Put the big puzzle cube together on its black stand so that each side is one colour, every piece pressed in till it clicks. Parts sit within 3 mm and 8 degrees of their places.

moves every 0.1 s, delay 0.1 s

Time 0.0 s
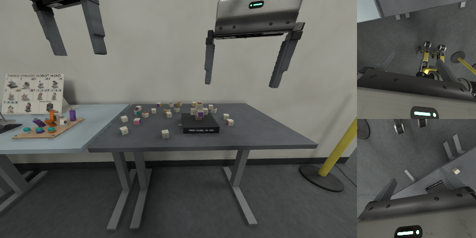C524 R530508311500600500406500535110e570486261 L449494317500600500594500465110e412473265 E520525

hold
R500498500 L500498500
R500493500e500493500 L500493500e500493500
R500487500e501486500 L500487500e499486500
R500481500e500480500 L500481500e500480500
R500476500e498479500 L500476500e502478500
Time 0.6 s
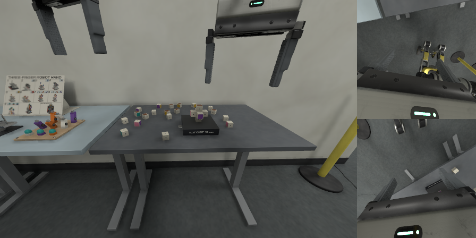C524 R530508311500600500406500535110e570487261 L449494317500600500594500465110e412474265 E520525

R500474500e496478500 L500474500e503478501
R500477500e498479500 L500477500e501479501
R500480500e500479500 L500480500e500480500
R500480500e500480500 L500480500e500480500
R500479500e500480500 L500480500e500480500
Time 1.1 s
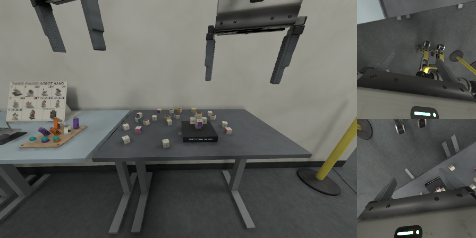C524 R530506311500600500406500535110e569487260 L449492317500600500594500465110e413474265 E520525

R500480500e500480500 L500480500e500480500
R500480500e500480500 L500480500e500480500
R500481500e501480500 L500481500e499480500
R500480500e500480500 L500480500e500479500
R500481500e501480500 L500480500e500480500
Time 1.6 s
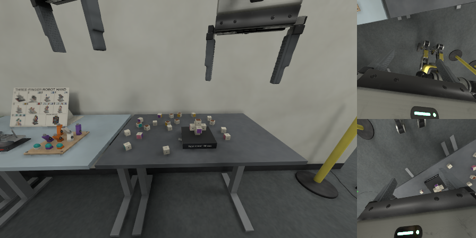C524 R530506311500600500406500535110e569487260 L449492317500600500594500465110e413474265 E520525

R500480500e500480500 L500480500e500480500
R500482500e502481500 L500483500e498481500
R500488500e504483501 L500488500e496483499
R500495500 L500494500
hold
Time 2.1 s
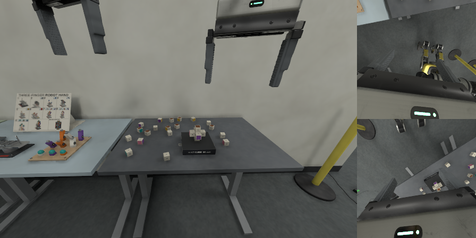C524 R530508311500600500406500535110e570487261 L449494317500600500594500465110e413474265 E520525

L500500500
hold
hold
hold
L498500500
L494501500500499500500
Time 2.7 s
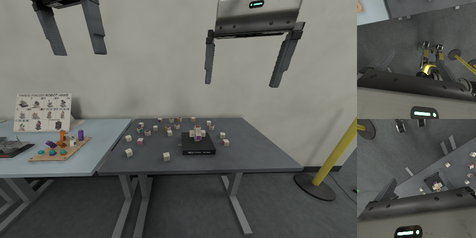C524 R530508311500600500406500535110e570486261 L449494317500600500594500465110e412473265 E520525

L488502499500497500500
L482504498501496500500e488504491
L475507497501495499500e484506488
L470510495501494499500e481510487
L467514494500494499500e478514486
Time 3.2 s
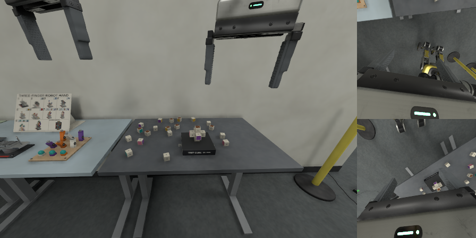C524 R530508311500600500406500535110e570486261 L441496316501600501596500471110e407476262 E520525

L464518494499494498500e476516485
L463522493499494497500e474520485
L464528491499495497500e473525485
L467533491498496497500e473528487
L472538492497498497500e474531490
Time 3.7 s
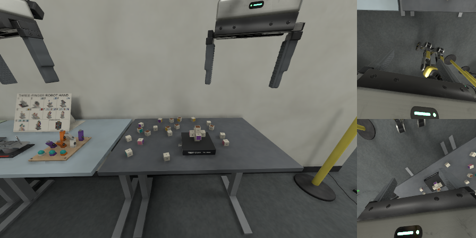C524 R530508311500600500406500535110e570486261 L422507312505600501598495481110e393486253 E520525

L478542493496500497500
L485545493496502497500
L493546495496505497500e481537501
L502545497497507497500e484538507
L509544499498509497500e487538510
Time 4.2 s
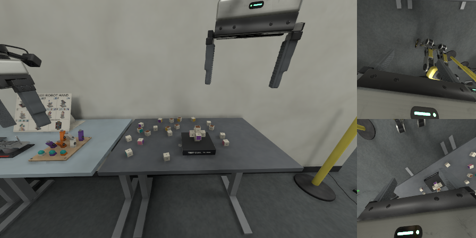C524 R530508311500600500406500535110e570486261 L412533308512599493597487479110e381505251 E520525

L515541499499512498500e490537514
L521537500499514499500e493533517
L525532501500515500500e497530522
L527528501502516501500e500526523
L528523500503516502500e502522524
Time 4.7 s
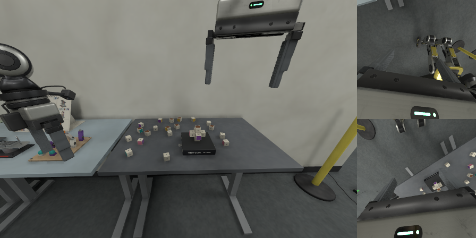C524 R530508311500600500406500535110e570486261 L422554308512599489588484456110e376524259 E520525

L527518499504515502500e504516523
L526515499504515503500e505512522
L524512499504514503500e505508521
L520510499504513503500e506506519
L517507499504511503500
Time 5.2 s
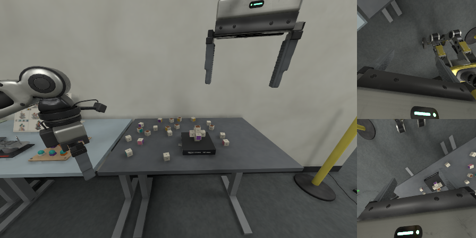C524 R530508311500600500406500535110e570486261 L435562308505600493575492434110e378533271 E520525

L514505498504509502500
L511503499503507502500
L507502499502505501500
L504501500501503501500
hold
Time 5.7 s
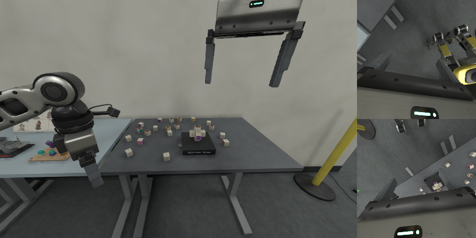C524 R530508311500600500406500535110e570486260 L442564307500600500563500422110e381534278 E520525

L501500500
hold
hold
R510500496500502500500e509496493 L505496507500508500500
R522500491500504500500e520492484 L512493516500517500460
R537500487500506500500e529490475 L523494528500528500460
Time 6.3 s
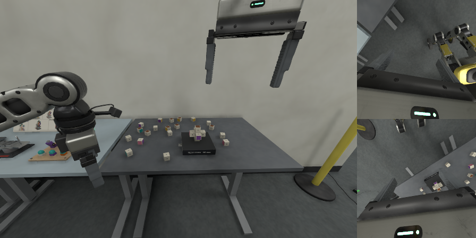C524 R530508310500600500406500535110e571486259 L442564308500600500562500421110e382535281 E520525

R546500483500507500500e536494473 L530498537500538500460
R551500480500508500500e540500472 L533500541500543500480e533502540
R553502479500509500500e537499467 L534501542501544499500e531490533
R554506479500509500500e535502466 L533500542501543499500e530483527
R553510479500509500500e535509469 L532499541501542500500e531480524
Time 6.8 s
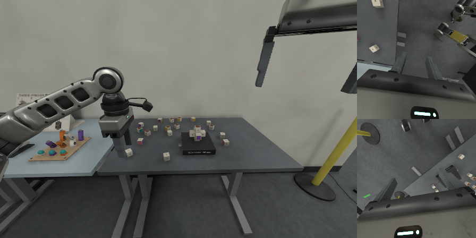C524 R553508302500600500412500547110e590483244 L456562325500600499503499400050e397536301 E520525

R553516480499509500500e533514471 L531499540502541500500e533484522
R552520481499509500500e528511468 L530500540502541499500e533486520
R548524481500508500500e526513468 L529501539501540499500e535489518
R545529482500508500500e526519471 L529500538501538500500e538492517
R543535484499508499500e525524475 L528501536501536500500
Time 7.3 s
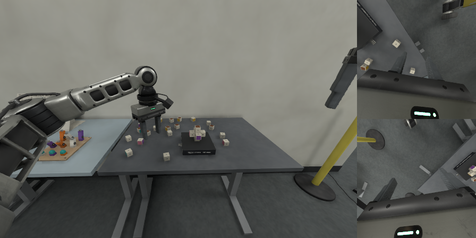C524 R584518290500600501422499562110e608489227 L475562349500600499426500432050e416528313 E520525

R539540486500508499500e522526477 L526501533501534500500
R533545487500507500500e520528478 L520502527501528499500
R528548489500506500500e517528481 L514501520501520499500
R519546493500505500500 L507501511501510500500
R511541496500504500500 L502501504501503500500
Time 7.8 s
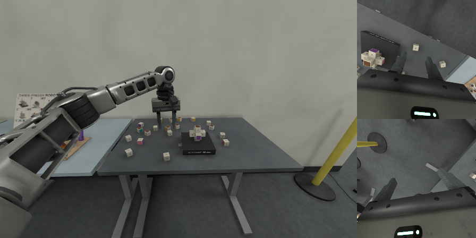C524 R604541282500600500431500572110e619504214 L487563365500600499402500482050e434526319 E520525

R506531498500503500500 L500500501
R503521499
R501510499
R500503500
hold
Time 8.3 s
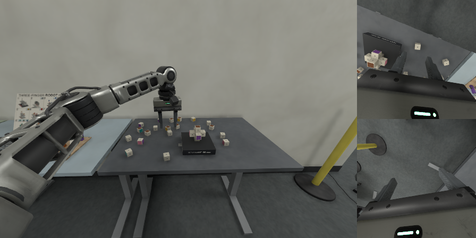C524 R607555281500600500434500575110e623511211 L488563366500600500401500485050e435526319 E520525

hold
B502500501
B509500503
B518500507
B528500511
B537501515
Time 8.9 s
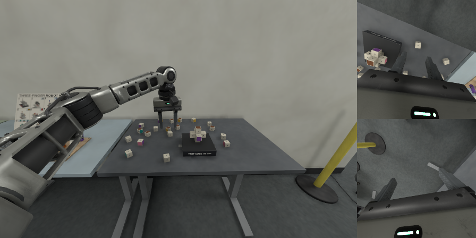C524 R607555281500600501434500575110e623511212 L488563366500600500401500485050e436526320 E520525

B545501518
B551501521
L500501500 B557501523
B562501525
R499500501 B566501526
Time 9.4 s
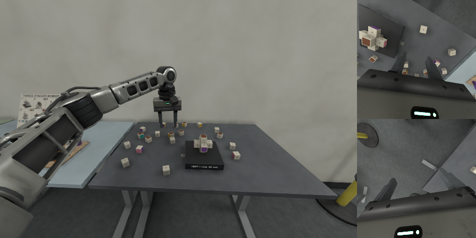C524 R607555281500600500434500575110e623511211 L488563366500600500401500485050e435526319 E520525

B568502527
B568502527
L499500500 B568502527
R500500500 B566502527
B563502526
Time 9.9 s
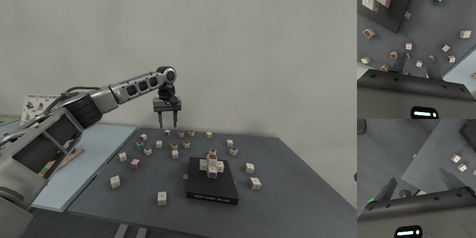C524 R607555281500600500434500575110e623511211 L488563366500600500401500485050e435526319 E520525

B559501523
B553501521
B546501519
L500499500 B538500516
R500499498 B530500512
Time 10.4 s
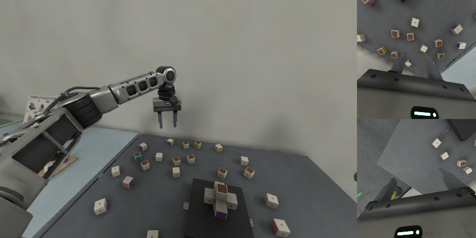C524 R607556281500600500434500575110e622511211 L487563365500600500401500485050e435526319 E520525

L501499499 B521500508
B511500504
B503500505
B500500517
R499500500 B500500532
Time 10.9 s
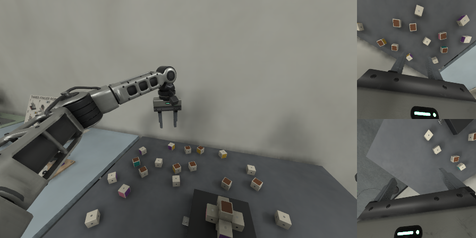C524 R607555281500600500434500575110e623511211 L488563366500600500401500485050e435526319 E520525

L498501501 B500500538
B500500530
B501500514
R501500499500501500500 L502499499
L502500500
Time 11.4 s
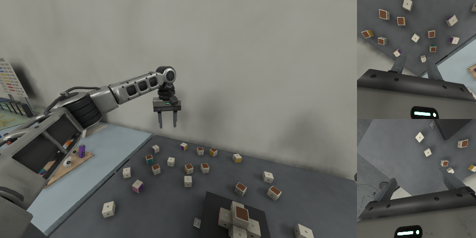C524 R607555281500600500434500575110e623511211 L488563366500600500401500485050e435526319 E520525

R500500500
hold
hold
hold
E490511
E467535
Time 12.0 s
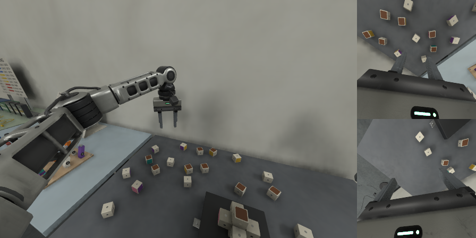C524 R607555281500600500435500576110e623511211 L488563366500600500401500484050e435526319 E520525

E439565
E422584
E424581
E447556
hold
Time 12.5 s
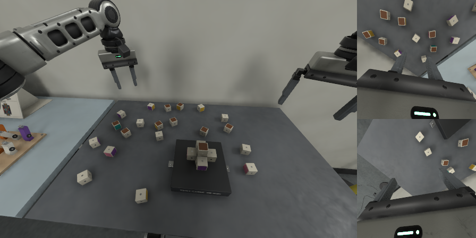C544 R583547316500600500414500551110e621503255 L444555358500600500411500454050e409518297 E502545

hold
hold
hold
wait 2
L495500487500493500500
L490500473500484500500
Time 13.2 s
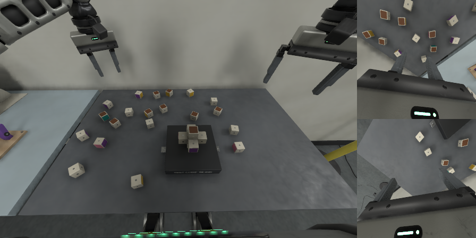C548 R578546322500600500411500546110e619501263 L436553355500600500414500448050e404516293 E498549

L484500459500475500500
L482501450500470500500
L479502444499467499500
L478505442499465499500e463505454
L478509442499464500500e468504452
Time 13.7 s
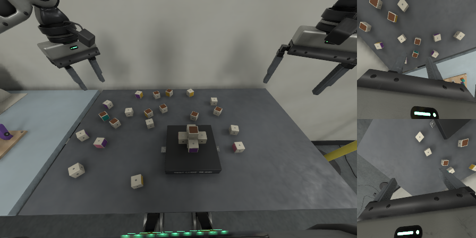C548 R578546322500600500411500546110e619501263 L427554333500600501446501416050e386520277 E498549

L479513442499465500500e472507449
L479519443499465499500e475509443
L480525444499465499500
L481532447498466500500
L482538452498468500500
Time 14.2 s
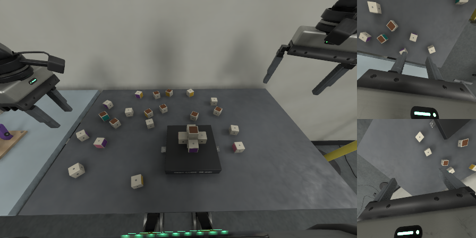C548 R578546322500600500411500546110e619501263 L417561305500600502503502400050e371524247 E498549

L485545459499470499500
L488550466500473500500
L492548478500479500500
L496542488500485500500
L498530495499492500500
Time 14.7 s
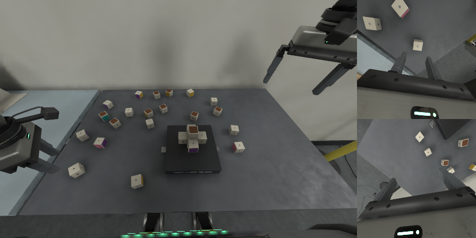C548 R578546322500600500411500546110e619501263 L409586282500600501558500418050e370526222 E498549

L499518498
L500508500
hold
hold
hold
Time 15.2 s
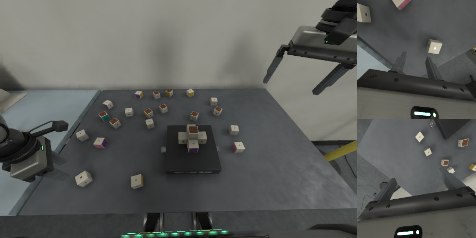C548 R578546322500600500411500546110e619501263 L408596281500600500564500423050e370526222 E498549

hold
L497496508500506500500
L493493517500513500500
L488495528500523500500
L484498537500531500500
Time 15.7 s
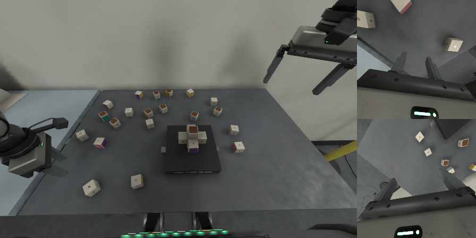C548 R578546322500600500411500546110e619501263 L407594285500600500556500417050e370526224 E498549

L483499542500534500500
L483500543501535500500
L483500542501535500500
L482500541501534500500e504502531
L482500541501534501500e505500530
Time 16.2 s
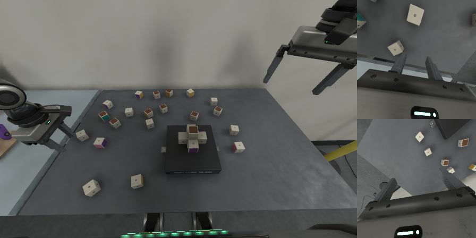C548 R578546322500600500411500546110e619501263 L398594306501600500497500400050e370529240 E498549

L483500540501533501500e507500530
L485501536500530501500
L487501530500525500500
L491501522501518500500
L494501514501512501500
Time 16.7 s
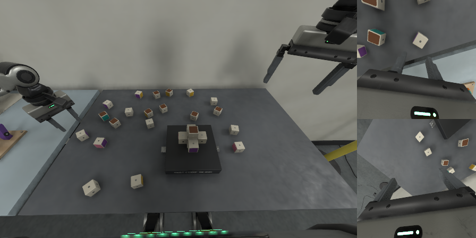C548 R578546322500600500411500546110e619501263 L389594326501600499444500417050e374529256 E498549

L497500507501506501500
hold
L499500500500500500500
hold
hold
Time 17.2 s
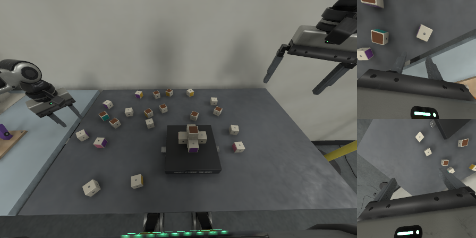C548 R578546322500600500411500546110e619501263 L387594330500600500435500424050e375529259 E498549

L511497501500504500500
L524493503500508500500
L542494505500514500500
L555498506500519500500
L561500507500521500500e514499526
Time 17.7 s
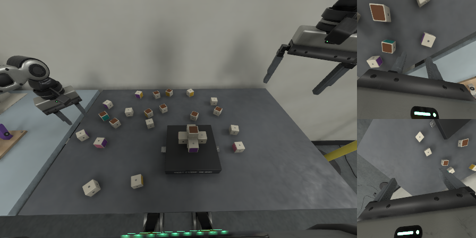C548 R578546322500600500411500546110e619501263 L397592331500600500426500432050e377529262 E498549

L562500507500521500500
L562500507500521500500
L562500507500522500500
L562500507500522500500
L562501507500521499500e532501532
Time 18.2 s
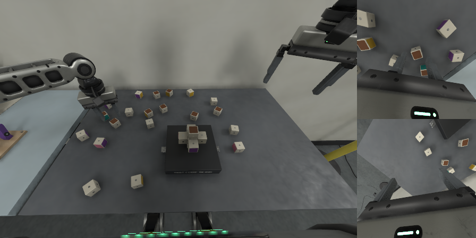C548 R578546322500600500411500546110e619501263 L431592335500600500406500467050e387530278 E498549

L562501507500521499500e535499531
L561502506500521500500e538500529
L556502506500519500500
L548502505500516500500
L534504504500512500500
